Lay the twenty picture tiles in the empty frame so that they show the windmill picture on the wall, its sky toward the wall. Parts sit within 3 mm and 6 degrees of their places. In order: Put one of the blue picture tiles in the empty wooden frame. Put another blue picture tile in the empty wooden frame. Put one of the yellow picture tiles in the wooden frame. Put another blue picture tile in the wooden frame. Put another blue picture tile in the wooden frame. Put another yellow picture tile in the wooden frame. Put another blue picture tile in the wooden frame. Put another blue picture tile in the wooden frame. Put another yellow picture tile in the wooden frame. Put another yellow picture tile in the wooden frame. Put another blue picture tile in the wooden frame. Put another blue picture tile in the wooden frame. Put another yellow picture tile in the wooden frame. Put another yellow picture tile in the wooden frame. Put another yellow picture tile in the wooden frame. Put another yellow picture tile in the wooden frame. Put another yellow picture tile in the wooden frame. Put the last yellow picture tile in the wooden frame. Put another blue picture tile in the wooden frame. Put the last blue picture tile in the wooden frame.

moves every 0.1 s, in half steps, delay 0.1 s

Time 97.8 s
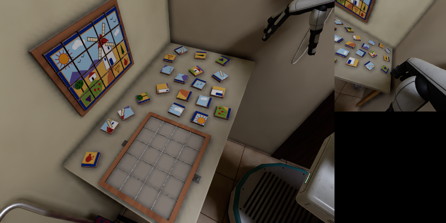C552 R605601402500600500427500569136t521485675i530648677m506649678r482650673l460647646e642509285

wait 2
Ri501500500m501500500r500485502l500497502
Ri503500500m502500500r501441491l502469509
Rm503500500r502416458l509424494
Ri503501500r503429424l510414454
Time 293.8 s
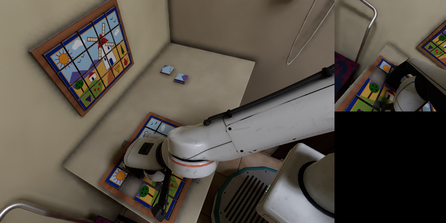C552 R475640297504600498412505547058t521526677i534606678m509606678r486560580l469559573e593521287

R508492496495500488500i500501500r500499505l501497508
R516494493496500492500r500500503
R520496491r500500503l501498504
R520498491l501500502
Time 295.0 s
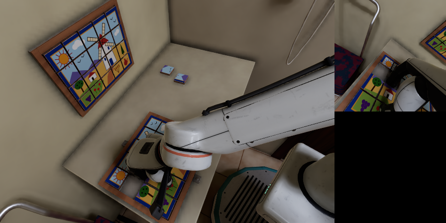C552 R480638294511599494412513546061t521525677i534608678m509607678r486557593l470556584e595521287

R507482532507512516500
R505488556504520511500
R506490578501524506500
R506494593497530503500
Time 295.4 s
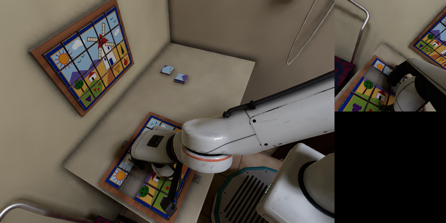C552 R481634301499600499416500554067t521522677i534610678m509610678r486557593l470556584e602520287

R507498602497534503500
R506500606499536502500
R507498604500534503500
R507498604500534503500
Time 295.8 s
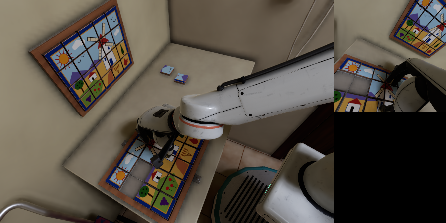C552 R482634319497600497429500570067t521522677i534610678m509610678r486557594l470556584e600520289

R506498606500534503500
R507498604502536504500
R508498606502536504500
R507498604502534504500
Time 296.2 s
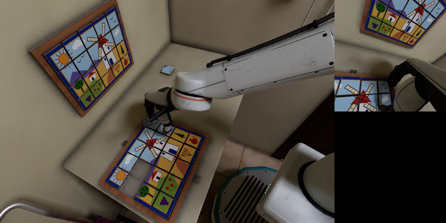C552 R483633345493600496452500588067t521522677i534610678m509610678r486557594l470556584e595521293

R506500606502536504500
R505500603502536504500
R507498604502534504500
R507498604503534503500
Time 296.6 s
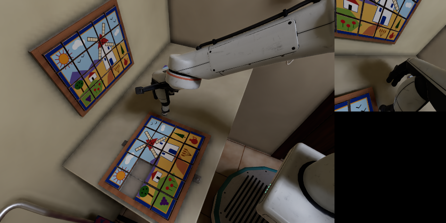C552 R484633365489599498473499596067t521522677i534610678m509610678r486557594l470556584e587523299

R507500604503536503500
R505500603502536504500
R507498602502536504500
R507498604505536504500
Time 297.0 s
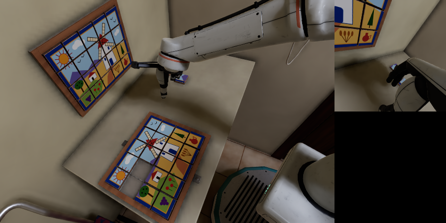C552 R486633390486599501502499600067t521522677i534610678m509610678r486557594l470556584e579528307

R505500603505534504500
R505500603505534504500
R506500599505534504500
R505512585503530503500
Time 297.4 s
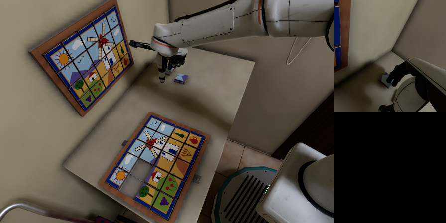C552 R488633413485599506529498596067t521522677i534610678m509610678r486557594l470556584e570536318

R504522568503524503500
R503522547504516501500
R503516528503510500500
R501506511
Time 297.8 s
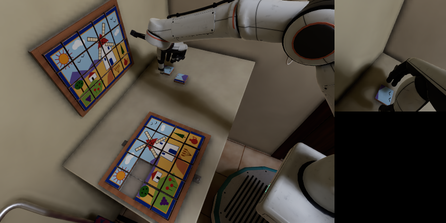C552 R489637429485598511546498589067t521522677i534610678m509610678r486557594l470556584e564545327

R502500501
R501498498502500501500
R501500498
hold
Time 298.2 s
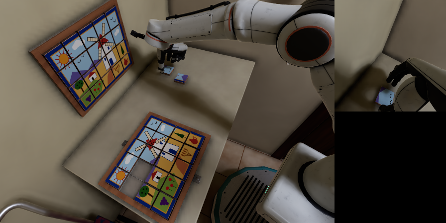C552 R489638431485598511547497588067t521522677i534610678m509610678r486557594l470556584e563547328

hold
hold
R501496498
hold
hold
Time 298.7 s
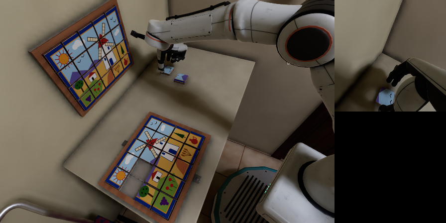C552 R489638431485598512548497588067t521522677i534610678m509610678r486557594l470556584e563547328

hold
R503514497500498500500
R503530497t500505500i500497500m500497500
R503528500t500507500i500495500m500495500
R503516500
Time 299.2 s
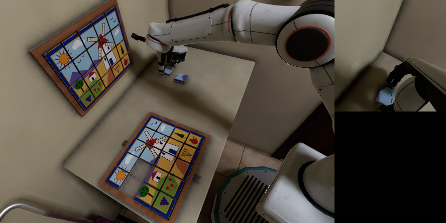C552 R489641430485598511547497588066t521523677i534610678m509610678r486557594l470556584e562547328

R503506500t500505499i500495500m500495500
Rt500502499i500499500m500499500
Rt500507499i500497500m500497500r500501498l500500499
Rt501513498i499495499m500495499r500500496l501500496
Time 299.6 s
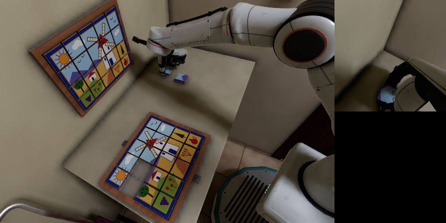C552 R489644430485598512547497588053t521530676i534604678m509604678r486557594l470556584e562548329

Rt501517497i499492499m499493498r500500496
R503500500t501514497i499494499m499492498r500500496l501501496
R513500503i500493499m499491498r500500496l501501496
R526498506t500511498i500495499m500493498r500500496
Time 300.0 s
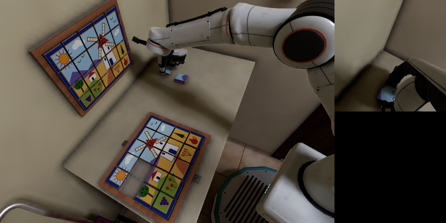C552 R489644430485598512547497588049t522533676i533602678m509604677r486557590l470556581e562548329

R542498512t500510499m500494499r499501496l500501497
R550500515t500507499i500498500m500496499r500501498
R545500514t500503500i500499500m500499500r500500501l500500501
R534500510t500500499i500501500m500501500
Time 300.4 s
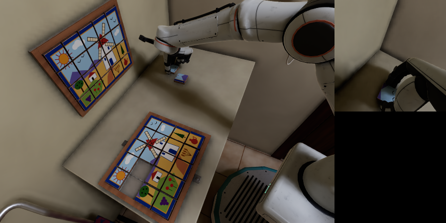C552 R496644433485598512547497588049t522532676i534601678m509603678r486558584l470557576e566545329

R518500507495500493500t500499500i500502500m500501500
R505500504492500488500t500499500i500503500m500502500r500500501
R497500503492500485500t500498500i500503500m500503500
R496500502492500485500t500496500i500504500m500505500
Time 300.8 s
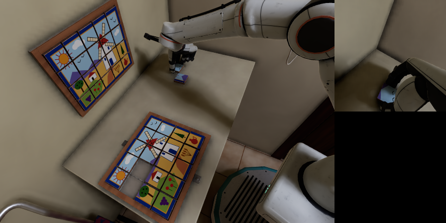C552 R501644434488599508546498589053t522530676i534604678m509604677r487557586l470557578e567545330

R496498502490500487500
R497498500490500487500t500502500i500498500m500497500r499500507l500499507
R500500500t500505500i500496500m500492500
R501502498m500491500l500499505
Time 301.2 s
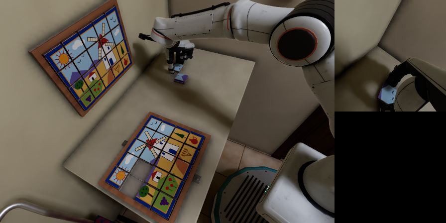C552 R500644434498600502546499589060t522527676i534607678m509609677r487557587l470557578e562551334

R503502500500500500500t500504500i500496500m500496500
Rt499499500i500496500m500502500
Ri500501500m500499500
Rt500507499i500499500m500496499r500500499l501500499
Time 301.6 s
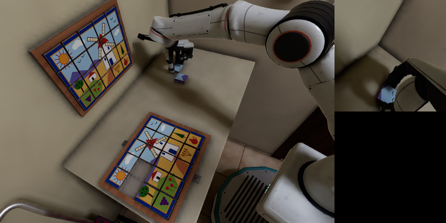C552 R500644434500600500546500589052t522529677i534603678m509602678r486557594l469555585e562552334

Rt501514498i499496499m500492498r500500496l501501496
Rt501519497i499492499m500491498
R503500500r500500496l501501496
R503492500i499492499m499491498r500500496l501501497
